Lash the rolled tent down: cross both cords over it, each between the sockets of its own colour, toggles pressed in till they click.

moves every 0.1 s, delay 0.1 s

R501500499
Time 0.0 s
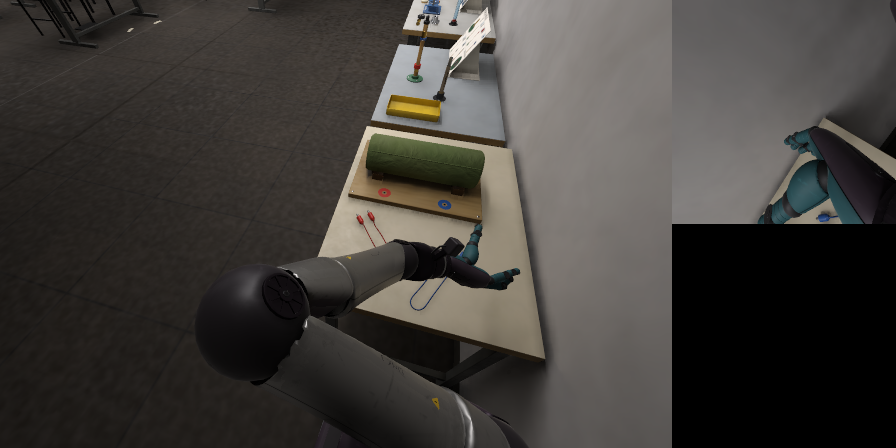C552 R586632335576507565558540429096t515488623i521606624m504606625r487607622l472604602e482565274

R501497499
R501492499e500492500
R500483499e500483500
R500475499e500475500
R501468499e501470497
R501468499e502469497
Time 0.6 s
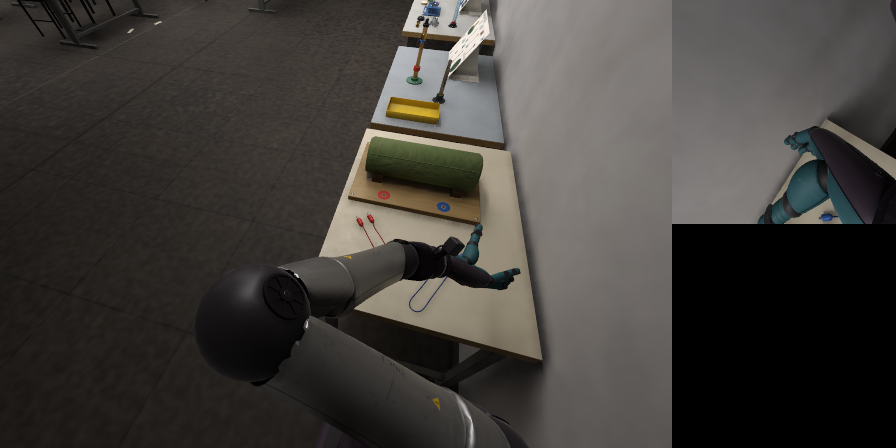C552 R586631335576507565558540429096t515488623i521606624m504606625r487607622l472604602e482563274

R501469499e502470497
R501473499e500473499
R501474499e500475500
R501475499e499476500
R501475499e499476500
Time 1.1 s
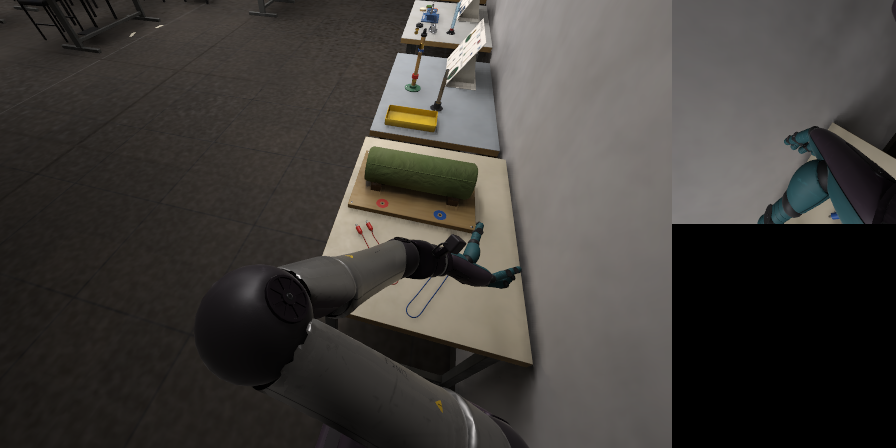C552 R586630335575507565558540429096t515488623i521606624m504606625r487607622l472604602e482563273

R501476499e499477501
R501481499e497480503
R501488499e497487504
hold
hold
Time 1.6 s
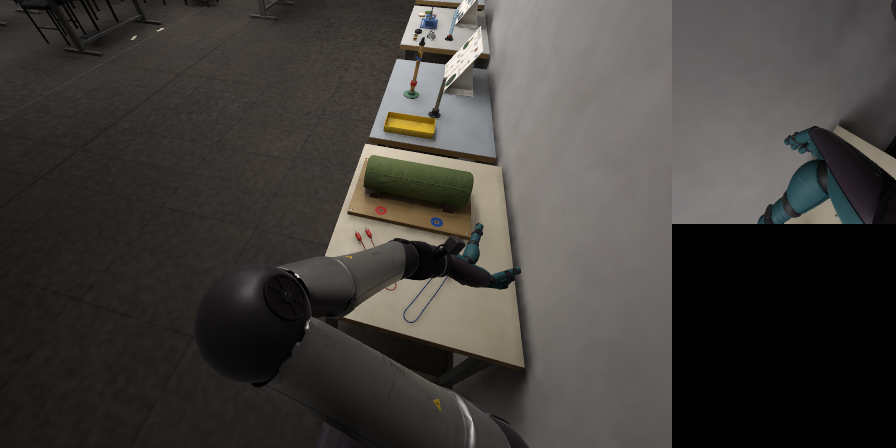C552 R586631335576507565558540429096t515488623i521606624m504606625r487607622l472604602e481565274

hold
hold
B500502499
B499508496
B498515493
B496521490
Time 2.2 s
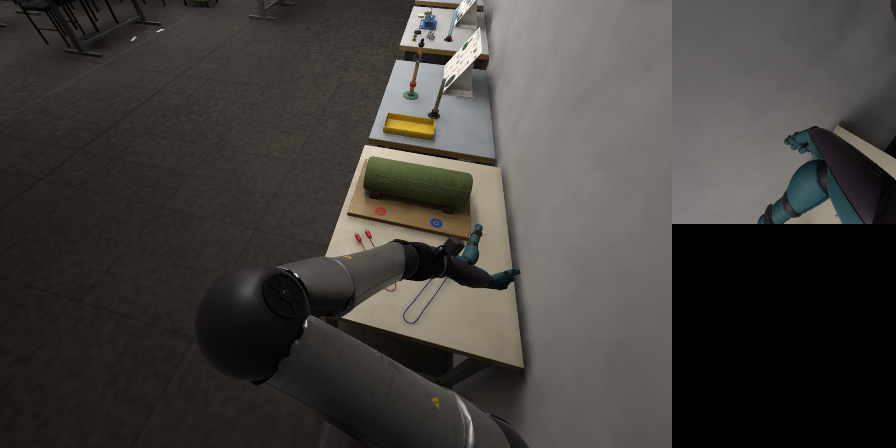C552 R586632335576507565558540429096t515488623i521606624m504606625r487607622l472604602e480565275

B496528487
B495534483
B495540480
B494544478
B493549476
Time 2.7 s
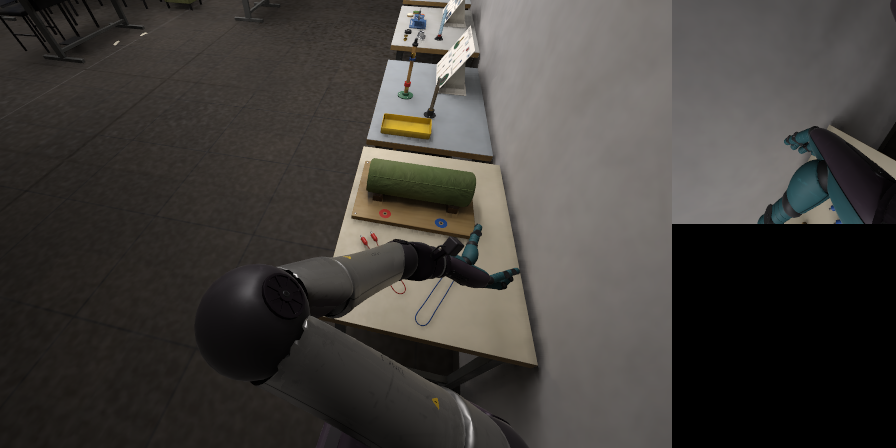C552 R586631335575507565558540429096t515488623i521606624m504606625r487607622l472604602e479565275

B492554473
B492559471
B492562470
B492564469
R501500499 B492566467
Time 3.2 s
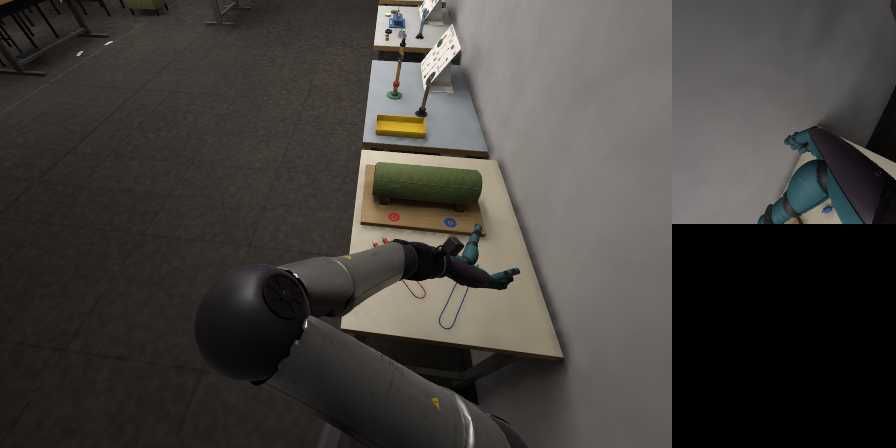C552 R586631335576507565558540429096t515488623i521606624m504606625r487607622l472604602e479565276

B492568466
B491570466
B491570466
B491569466
B491568467
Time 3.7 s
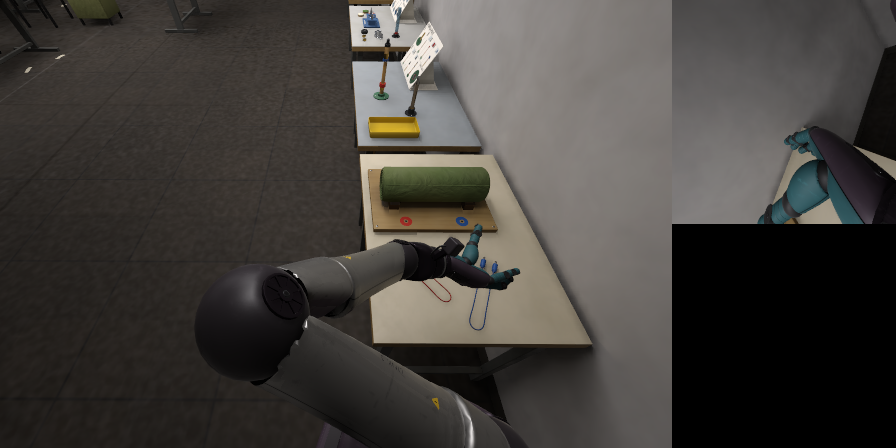C552 R586631335576507565558540429096t515488623i521606624m504606625r487607622l472604602e479565276

B491566467
B492564468
B492561470
B493558472
B493553474
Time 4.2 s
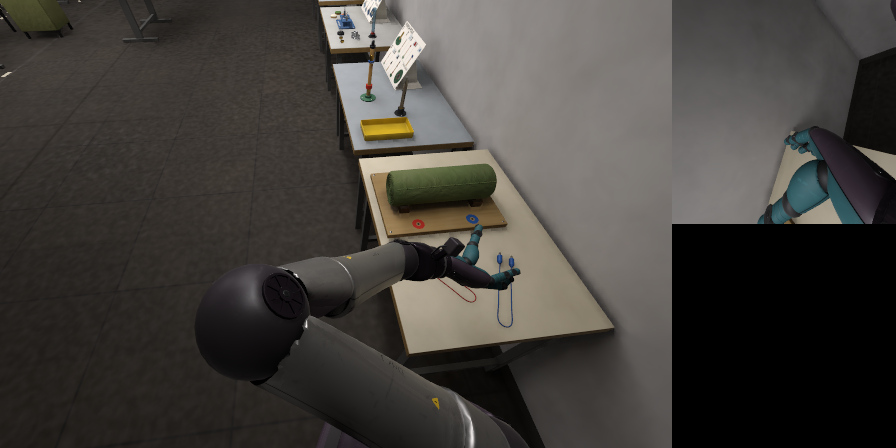C552 R586631335576507565558540429096t515488623i521606624m504606625r487607622l472604602e479565275

B493549476
B494544478
B495538481
B495532484
B496526487
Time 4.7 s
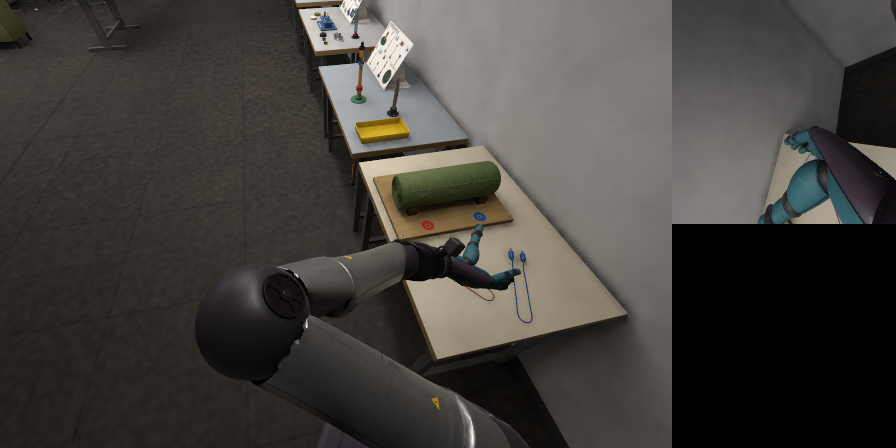C552 R587631335576507565558540429096t515488623i521606624m504606625r487607622l472604602e481565274

B497520490
B498514493
B499507496
B501504498
B504506496
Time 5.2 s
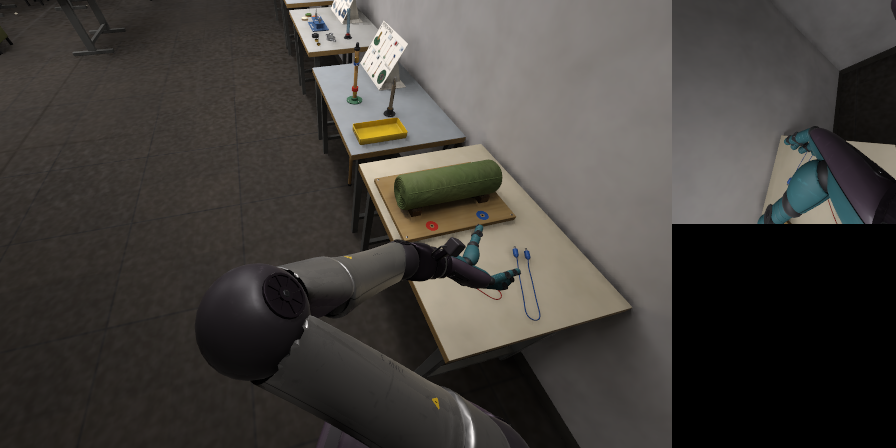C552 R587631335576507565558540429096t515488623i521606624m504606625r487607622l472604602e482565274

B509513491
B513521486
B518528482
B522533477
B526538473
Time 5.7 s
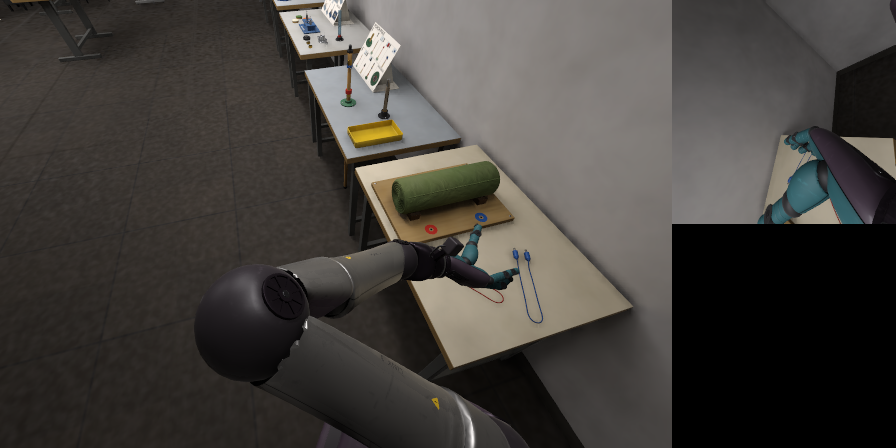C552 R586631335575507565558540429096t515488623i521606624m504606625r487607622l472604602e481565277

B529543470
B532548467
B535552464
B538555462
B540557460
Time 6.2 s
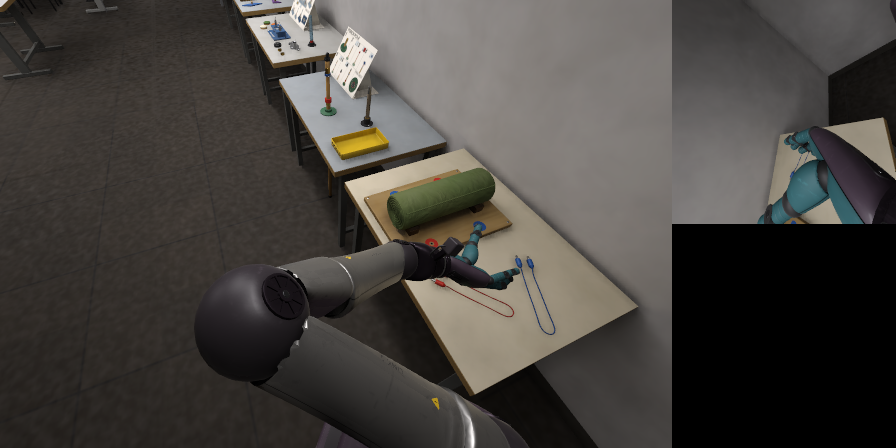C552 R586631335576507565558540429096t515488623i521606624m504606625r487607622l472604602e480565278

B541558459
B541559458
B541560458
B541559459
B540558460
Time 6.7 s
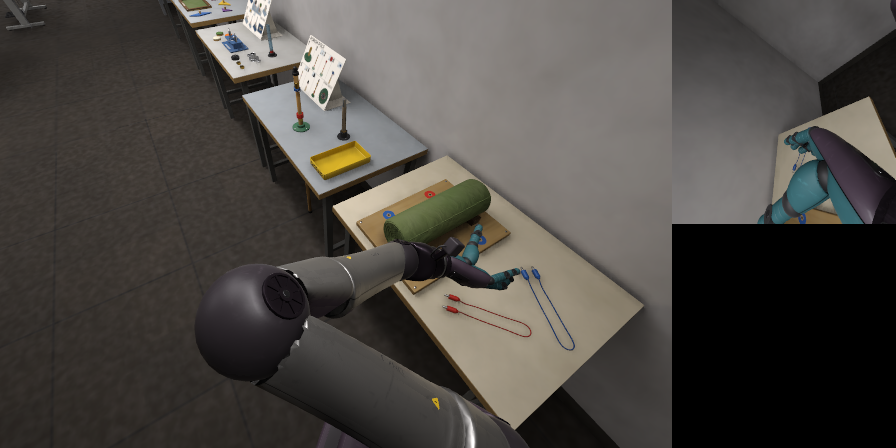C552 R586631335576507565558540429096t515488623i521606624m504606625r487607622l472604602e480565278

B539555461
B537553463
B534549466
B530545468
B527540471
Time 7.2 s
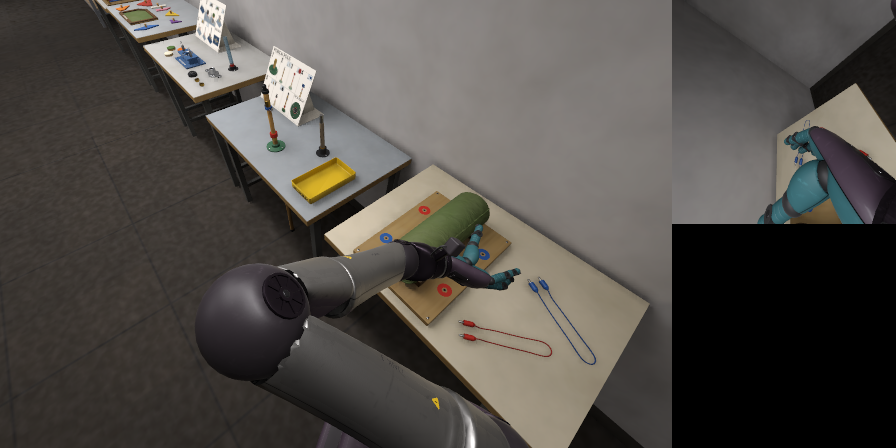C552 R587631335576507565558540429096t515488623i521606624m504606625r487607622l472604602e481565276

B523535476
B520530480
B515523484
B511517488
B506510493
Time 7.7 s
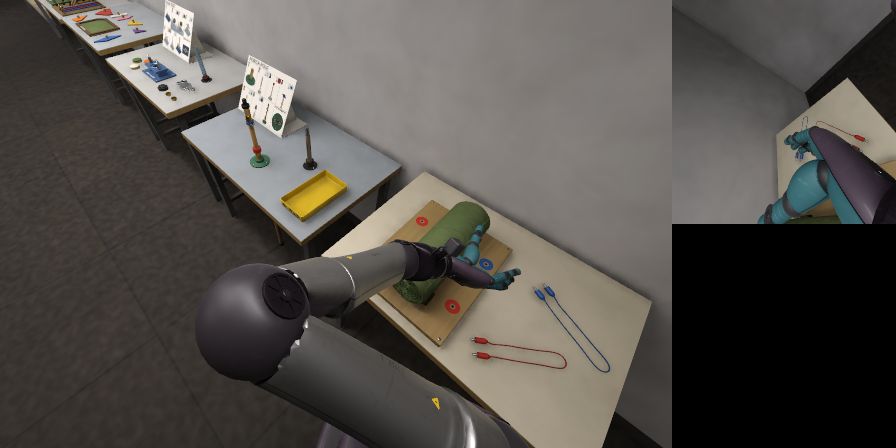C552 R587632335576507565558540429096t515488623i521606624m504606625r487607622l472604602e482565274

hold
hold
B500500500
Rm500497500
Ri498500500m500480498r500487501l500497502
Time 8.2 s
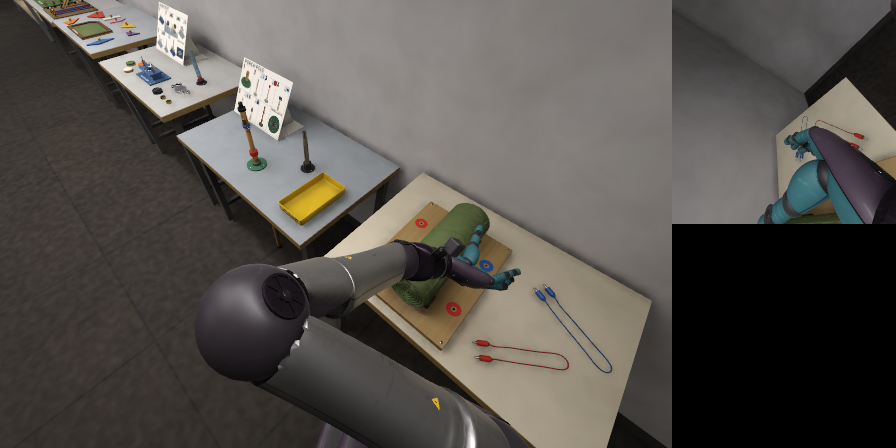C552 R586631335576507565558540429096t515488623i521606624m504606625r487607622l472604602e481565274

Ri496500500m501453483r500460494l502476507
Ri495500500m502445459r502440468l506444494
Rm502462455r503451451l507440465
Ri498500500m501486469r503477455l504464454
Rl501493468
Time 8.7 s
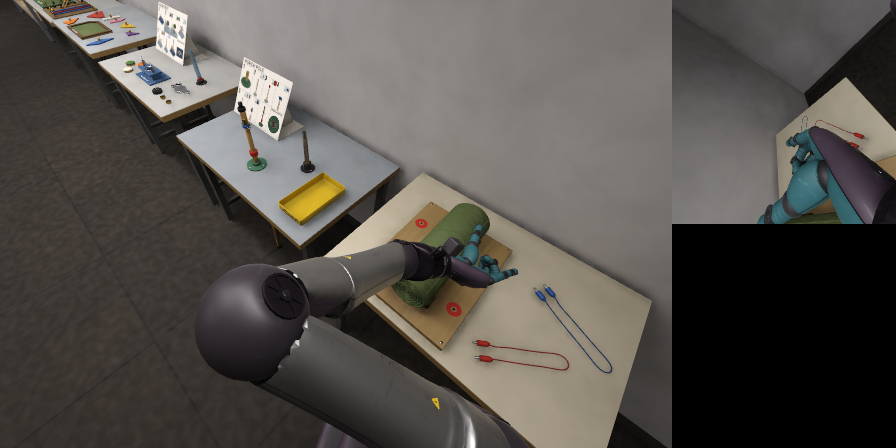C552 R586631335576507565558540429071t515488623i516604624m506544582r490541582l479540583e482565274

Rm500500496r500500492l500501487
Rt500502501i500498501r500501497l501501495
R504502499502501501500t500512501i500489501
R507505500505501503500i500488501r500500499
R514512500511503506500t500513501i500487500
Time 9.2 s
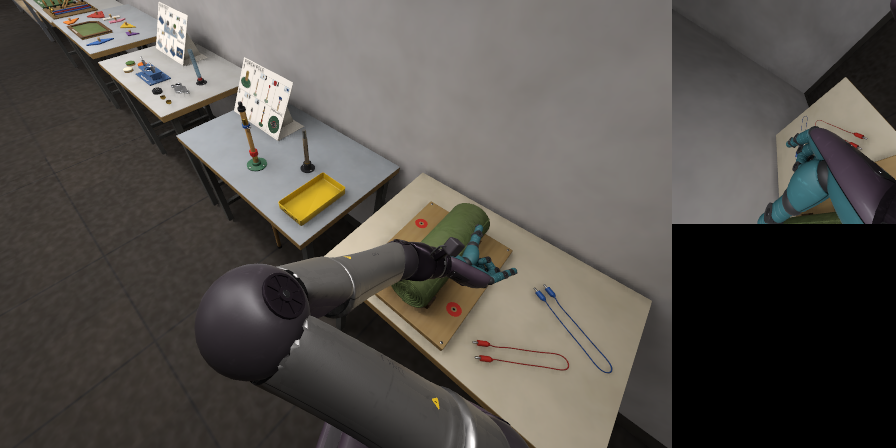C552 R587632335576507565557541429062t515493624i515597626m506544574r490540566l479539560e482566275

R522519500517505510500i500488500
R530528498524508515500t500506499i500487500
R534534497528511519500t500509499i500487500
R535537495529514521500t500510500i500488500
R533538493528516523500t500510500i500489500
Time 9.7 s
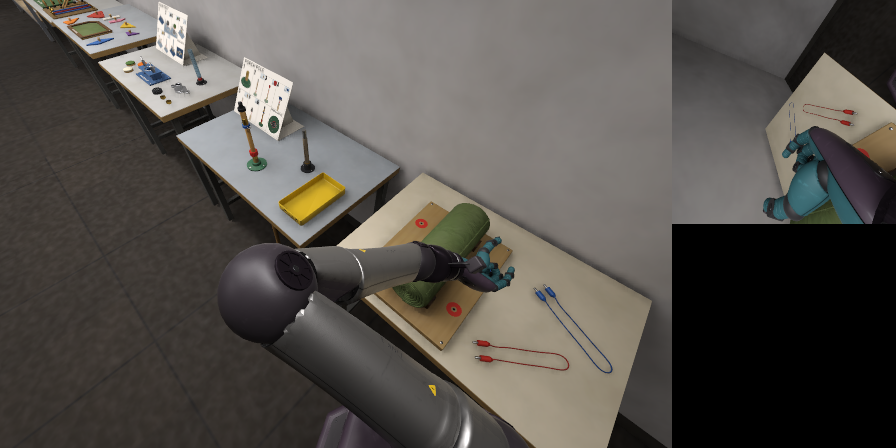C552 R597642335582502558540570441036t515509624i515577625m506544574r490540566l479539560e485570288

R531538491527517524500t500510500i500495500
R528537489526519524500t500509500i500496500
R525536488525521524500t500499500
R523535488524522524500t501511498i501485497m500500498r500500498l500500498
R521534487523523524500t500505500i499500500m501500500r499500500l500500499
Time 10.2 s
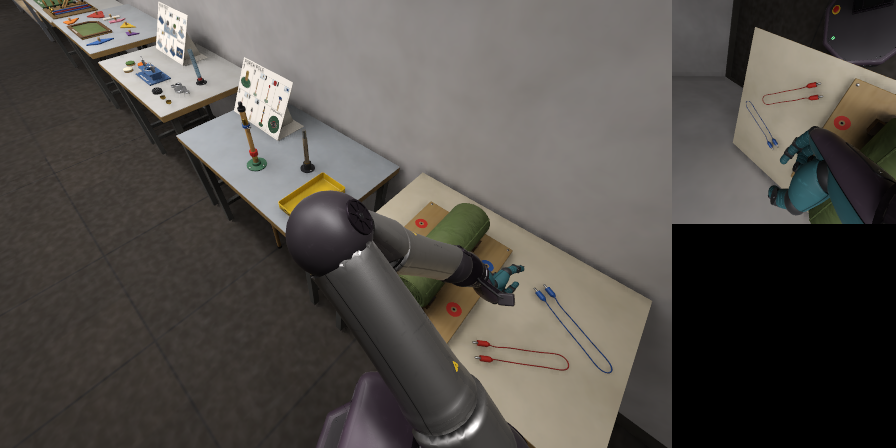C552 R610659330593513535498595470021t515519625i516568625m506544574r490540566l479539560e506564302

R519533486522524524500t501515497i501489497m500500499r500500499l500500499
R516531486521525523500t499499500i499507501m500500501r500500501l500500501
R514529487519525523500t499497501
R512526488518525522500
R510523489516524521500
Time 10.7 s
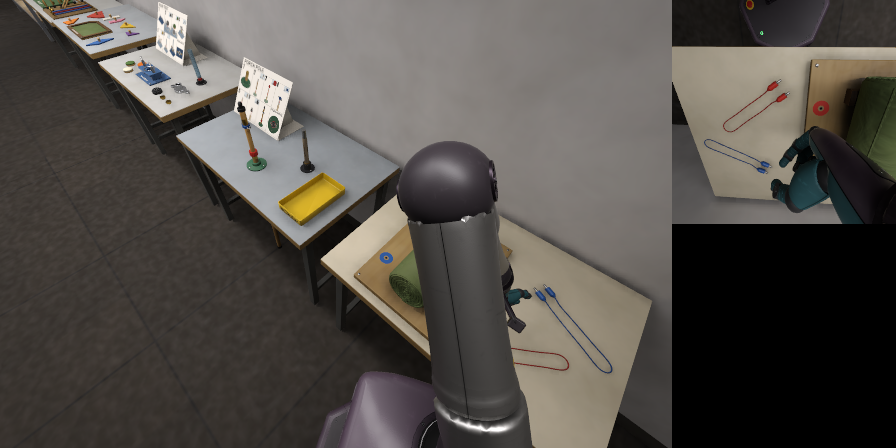C552 R617674324592538509461592508014t515526624i515567625m506544574r490540566l479539560e540553305

R509521489515523520500
R508520489514523520500
R507519490513523519500
R506517491513523519500
R505517490513523520500
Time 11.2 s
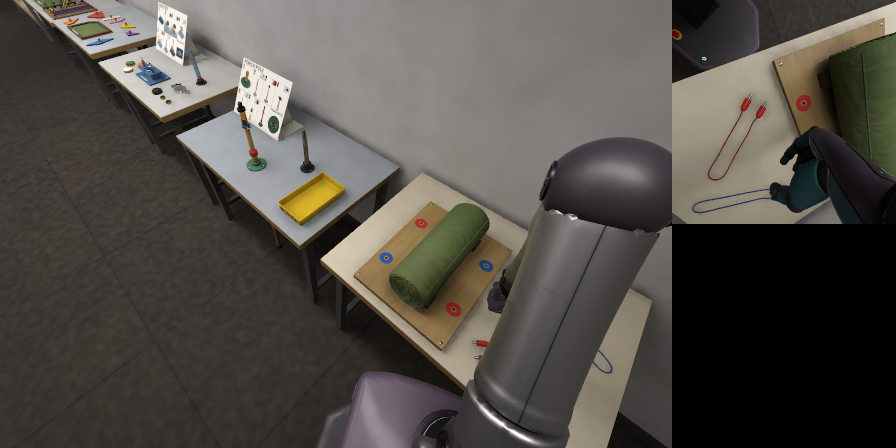C552 R619685319577563489446573543016t515525625i515568625m506544574r490540566l479539560e572549295

R506517490513524521500
R506516490512526522500
R505516490512527523500
R505515490512528524500
R504514490512529525500
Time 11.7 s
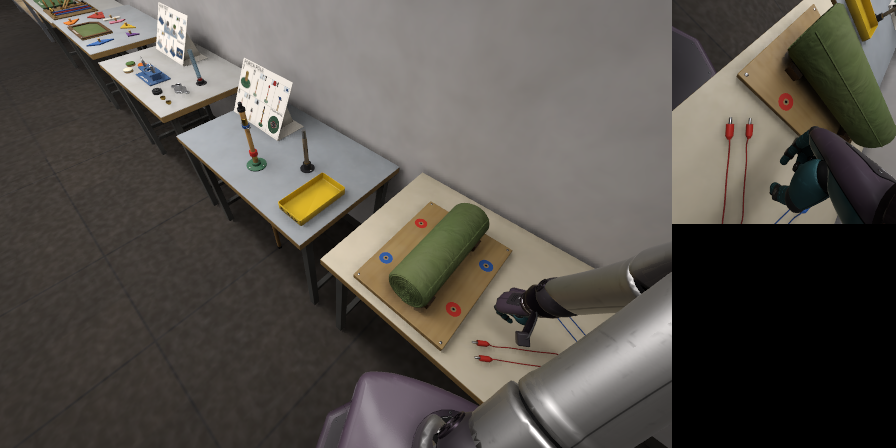C552 R620693315547586479450545574016t515525625i515568625m506544574r490540566l479539560e601555273

R505512491512529526500e549531440
R504511491511529526500e542534441
R504510492511529526500e536536443
R504509491510529527500e530538444
R504507492510527527500e524538448
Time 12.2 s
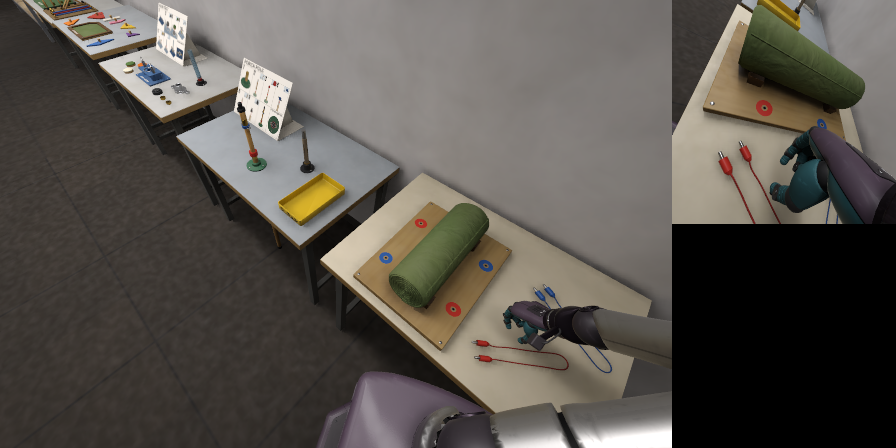C552 R620699312502599484477516596016t515525625i515568625m506544574r490540566l479539560e619569249

R503506492509525527500e518535452
R502504493508522524500e513532460
R502503494507518520500e509527468
R501501495505513515500
R500501496503509510500
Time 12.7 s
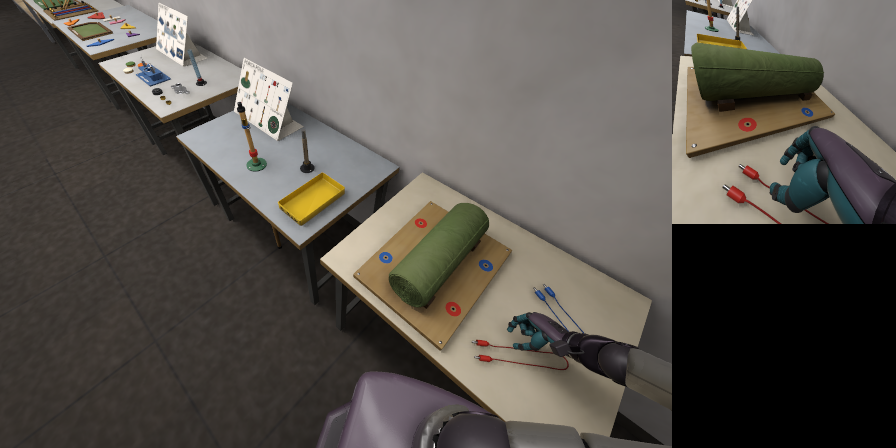C552 R621700310464593501507501600016t515525625i515568625m506544574r490540566l479539560e624582233

R499500498502505506500
R499500499
hold
hold
hold
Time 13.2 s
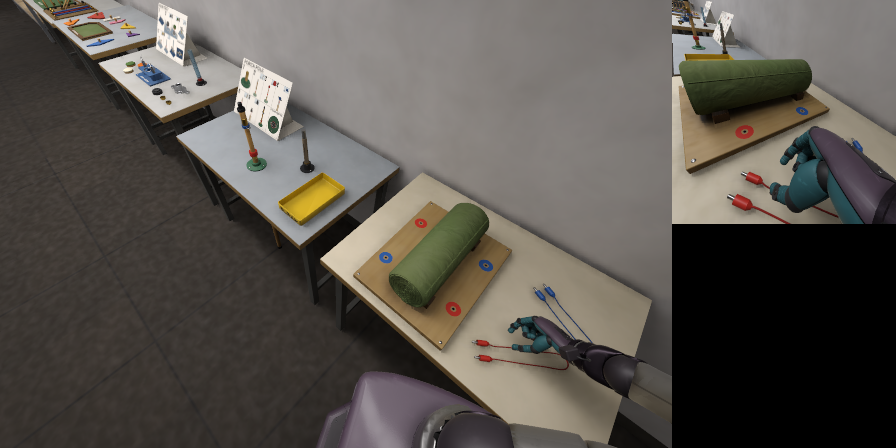C552 R620700310458590506513500599016t515525625i515568625m506544574r490540566l479539560e625584230

hold
R498499499
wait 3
R495505501500500501500
R492512502500500504500
R486525504502500512500
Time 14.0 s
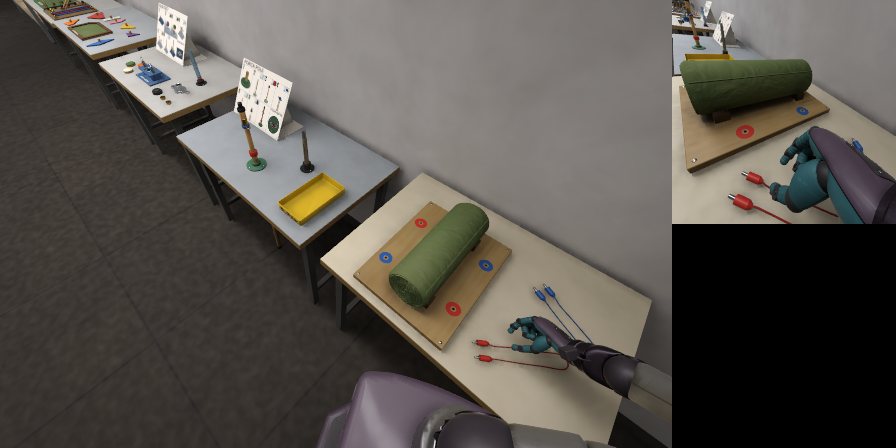C552 R620701310457590506513500599016t515525625i515568625m506544574r490540566l479539560e625585231

R482536505503500520500
R479545505503500525500
R479547505503500524500
R484537503502500516500
R489523501
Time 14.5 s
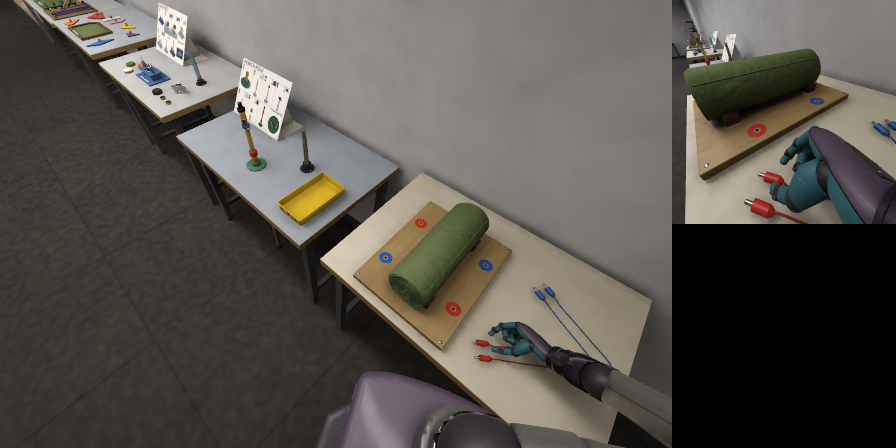C552 R611717312433573509513500599016t515525625i515568625m506544574r490540566l479539560e631610234

R494511500
hold
R498502500
hold
hold
R498502500t499507499i500496500
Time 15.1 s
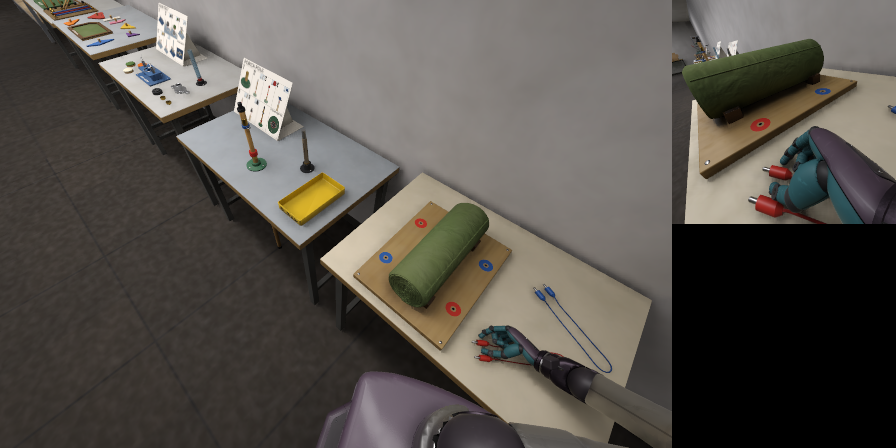C552 R609721312430571509513500599016t516525625i515568625m506544574r490540566l479539560e632613235

R498504500
Rt499507500i500496500
Ri500496500
Rt499503500i500496500
Rt498505500i500495500
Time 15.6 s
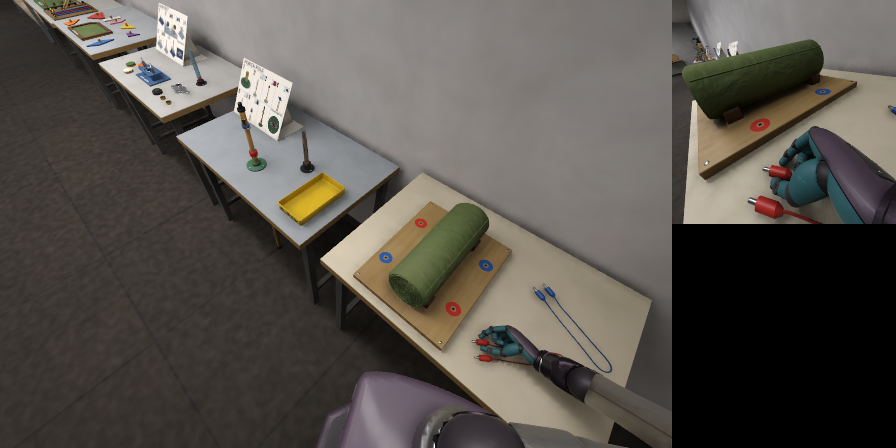C552 R609722313430571510513499599007t517532625i516565626m506544574r490540566l479539560e632613235

Rt498505500i500494500
R498503498t498505500i500494500
R498500498t498504498i500495498
R497495499t499510496i501489496m500500498r500501498l500500498
R495484502501498497500t500515494i502484494m500500497r500500497l501500497
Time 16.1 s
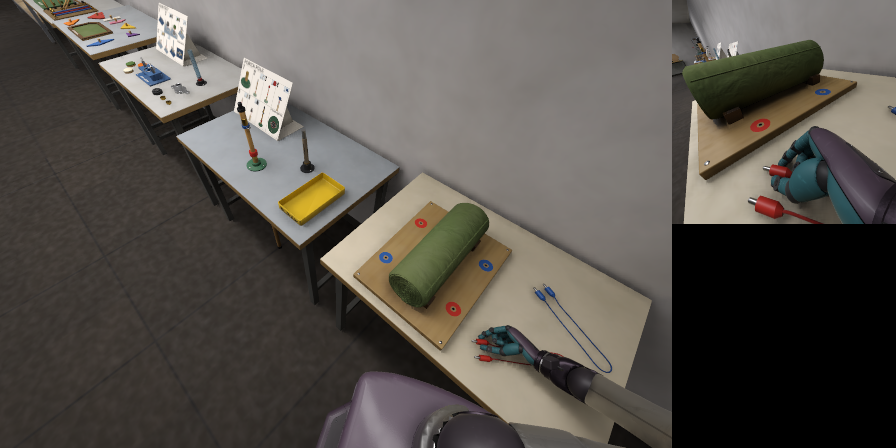C552 R609721312430571510513500599004t516534625i515562626m506544574r490540566l479539559e632613234

R492472507504495494500t501514495i502486495m500500497r500500497
R490468510509490486500t501509497i502491497m500500497r500500497l501501497
R488471512513485479500t500507498i501493498m500500497r500500497
R487477512515482474500m500500497r500500497l500500498
R487481512516480472500t501507498m500500497r500500497l500500498
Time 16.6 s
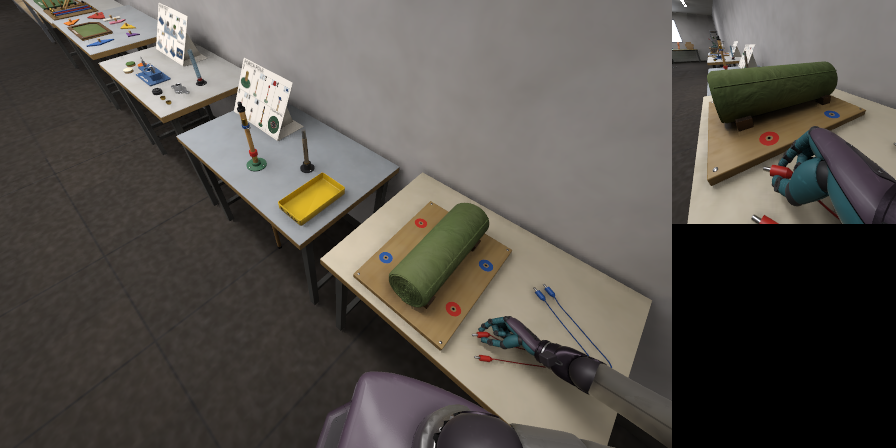C552 R606711316446583510496486599003t516534624i515562625m507544569r490540561l479540555e630604231

R486483512517480472500m500500497l500500498
R486484512517479472500
R485486512517480473500m500500497r500501499l500501499
R485488512517480473500l500501499
R485489512517480473500
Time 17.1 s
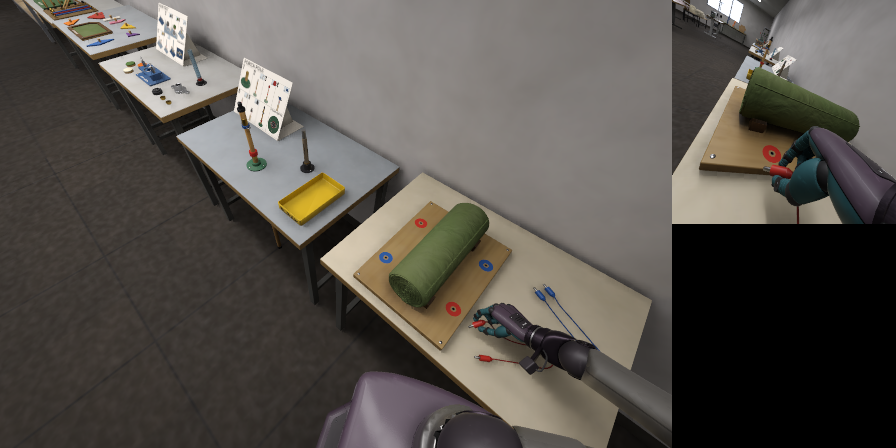C552 R602705322479596521458472586004t516534624i515562625m507544565r490541558l478541553e629602226

R485490512517480472500r499501499
R485491513517480472500t500509498i501491498
R484493513517480472500t500508498i501492498m500501500r500501499
R485495514517480473500i501493498r500501499l500501499
R485497513517480473500t501508498i501492498
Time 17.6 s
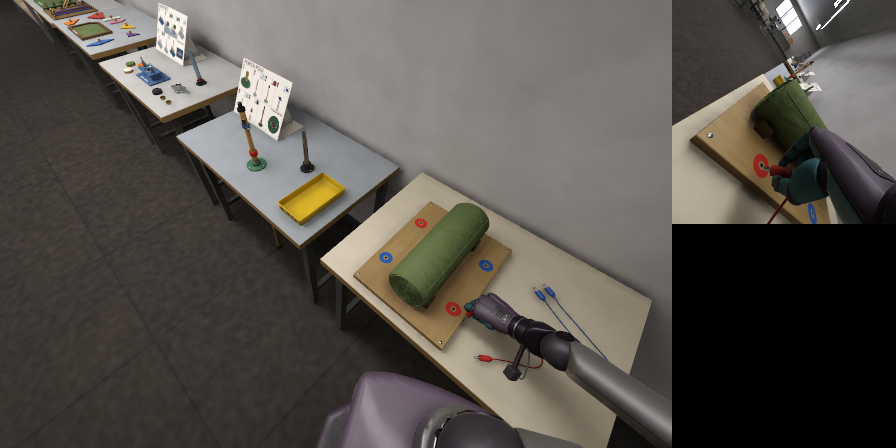C552 R597701329509590543424478561004t516535624i515562626m507545564r490542557l478541552e629606224

R486499513516481474500
R486501512514483477500t501510497i501490497m500500499
R488505512512486481500t501507498i501492498
R489509511510489485500m499500500
R492512508506493490500m500500501l501499500
